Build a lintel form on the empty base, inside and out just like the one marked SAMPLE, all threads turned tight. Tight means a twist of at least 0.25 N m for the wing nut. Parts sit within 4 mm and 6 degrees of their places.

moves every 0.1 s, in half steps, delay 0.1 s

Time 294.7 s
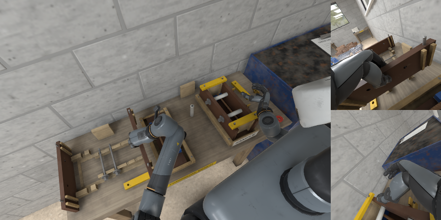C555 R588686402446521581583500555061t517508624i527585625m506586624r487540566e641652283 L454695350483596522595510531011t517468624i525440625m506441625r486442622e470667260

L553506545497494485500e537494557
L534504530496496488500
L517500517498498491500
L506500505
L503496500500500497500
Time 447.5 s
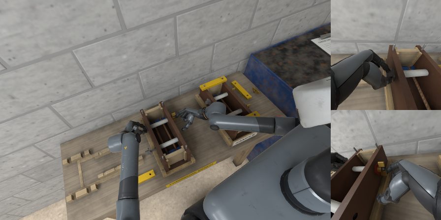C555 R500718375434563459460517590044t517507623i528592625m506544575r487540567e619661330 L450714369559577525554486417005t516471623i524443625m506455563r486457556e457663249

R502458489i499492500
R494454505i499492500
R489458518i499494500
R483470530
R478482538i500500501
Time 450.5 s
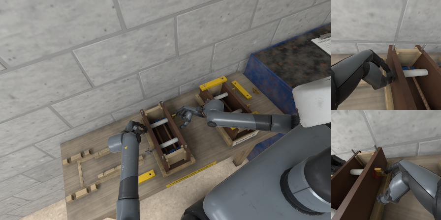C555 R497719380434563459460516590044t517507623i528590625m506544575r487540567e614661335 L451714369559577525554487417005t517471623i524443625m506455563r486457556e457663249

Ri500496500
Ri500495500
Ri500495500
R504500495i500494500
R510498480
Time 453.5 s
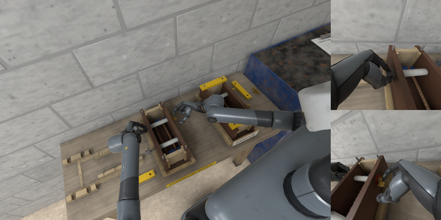C555 R496711383433562460459514590036t517507624i526576624m506544575r487540567e615659337 L451713369558577526554487417005t517469623i524442626m506455563r486457556e458663249

R500512503i504541493
R501506502496502491500i504541492
R506502505i504540491
R514500512
R519496509498500497500i499487503
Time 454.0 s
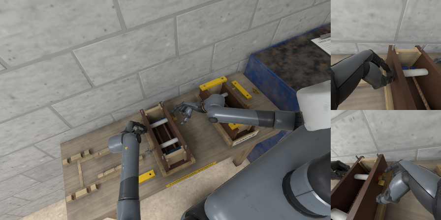C555 R498711383435564459460518590059t517505624i530618617m506544575r487540567e617658337 L450714369559577526554487417005t517471623i524443625m506455563r486457556e458663249

R522496506i497472508
R518498504i497473507 L502500499
R510500503i499486502
Ri499494500
Ri500498500
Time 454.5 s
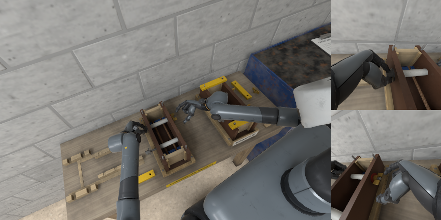C555 R502710384436564458461519590044t517505624i527588625m506544575r487540567e619656338 L451714369559577525554487417005t517471623i524443625m506455563r486457556e458663249

R499500498 L499500498
hold
R499498498i500498500
R499492496501498502500t500509500i499490500m500500499r500500499
R495488494502498503500t500502500i500498500m500499500r500500501
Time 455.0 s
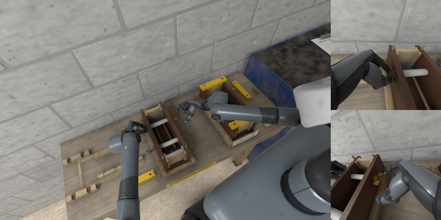C555 R501709384436564458460518590041t517507624i527584625m506544575r487540566e620656338 L451714369559577525554487417005t517471623i524443625m506455563r486457556e458663249

R488490491501500504500t500510500i499490500m500500499r500500499
R483492490t500498500i500504500m500500501r500500501
R478498491501500502500
R479502495t500495500
R487504499
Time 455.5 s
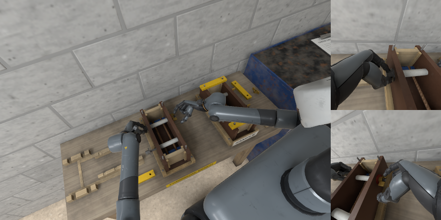C555 R497708382434563459460517590039t517509624i527584625m506544575r487540567e617658337 L451714369559577525554487417005t517471623i524443625m506455563r486457556e458663249

R494504502
hold
hold
hold
R500502503
R499506506
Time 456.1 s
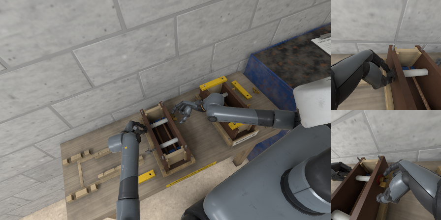C555 R496709382434563459460517590040t517508624i527585625m506544575r487540567e616658337 L451714369559577525554487417005t517471623i524443625m506455563r486457556e458663249

R498508507
R499510506
R498510504
R498510501
R498510501
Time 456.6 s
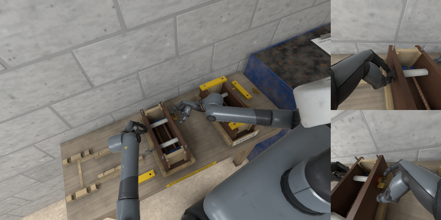C555 R495711384434563459459516590040t517508624i527585625m506544575r487540567e614658338 L451714369559577525554487417005t517471623i524443625m506455563r486457556e458663249

R500514500
R500514500
R502514499
R502514499
R502514496i500501500
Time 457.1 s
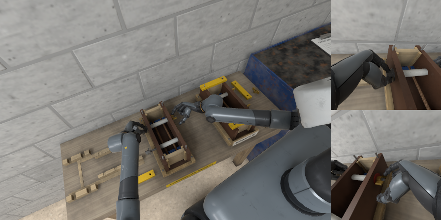C555 R496714384434563459459516590040t517508624i527585625m506544575r487540567e613659338 L451714369559577525554487417005t517471623i524443625m506455563r486457556e458663249

R502512496
R502514493
R504514492
R504514492
R503512490
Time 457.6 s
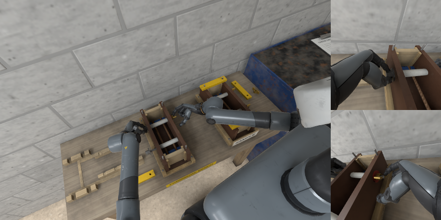C555 R496717382434563459459516590042t517507624i527587625m506544575r487540567e613660336 L451714369559577525554487417005t517471623i524443625m506455563r486457556e457663249

R505510489i500498500
R506510488i500497500
R506510488i500496501
R505508486i499494501
R507508485
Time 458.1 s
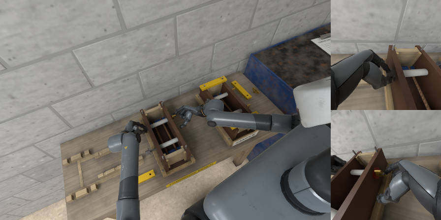C555 R497718380434563459460516590043t517507624i527590625m506544575r487540567e614661334 L451714369559577525554486417005t517471623i524443625m506455563r486457556e458663249

R507506485i499492500
R505506484i499490500
R507504482i499489500
R500500500500500500500i499487500
R498500504i499486500
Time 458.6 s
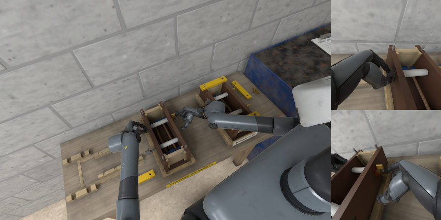C555 R498718379434563460460516590043t517507624i527589625m506544575r487540567e615661332 L451714369559577525554486417005t517471623i524443625m506455563r486457556e457663249

Ri499487500
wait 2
Ri499489500
hold
R501500492i499489499
R502504489499500498500
R505506486i499488499
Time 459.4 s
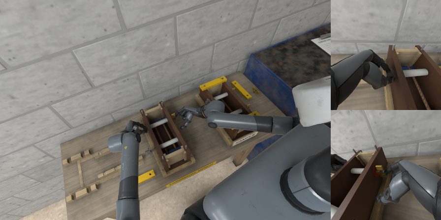C555 R497719379434563460460516590041t517507624i527586625m506544575r487540567e615661333 L451714369559577525554486417005t517471623i524443625m506455563r486457556e457663249

R505506486
R505506484499498498500
R507506482i499485500
R507506482
R506506481i498481500
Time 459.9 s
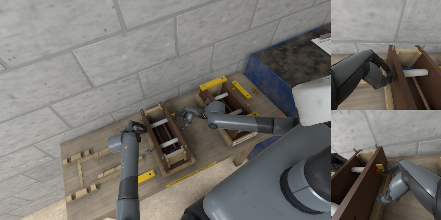C555 R498719378434563460460515590044t517507624i528591625m506544575r487540567e616661332 L451714369559577525553486417005t517471623i524443625m506455563r486457556e457663249

R506506481i498479499
R507506480i498477499
R508504477i498475499
R508504477i497473499
R508504477i497470498
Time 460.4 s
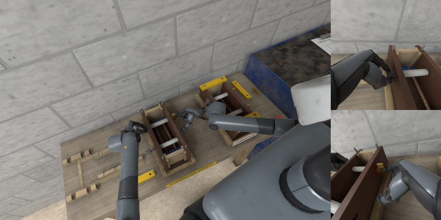C555 R499718377434563460460516590046t517507624i528595624m506544575r487540567e616662330 L450714369559577525553486417006t517471623i524444625m506455563r486457556e457663249

R508502474i497468498
R508500474i497465497
R500498497500500500500i496462497 L502496496
Ri496460496
Ri497463495
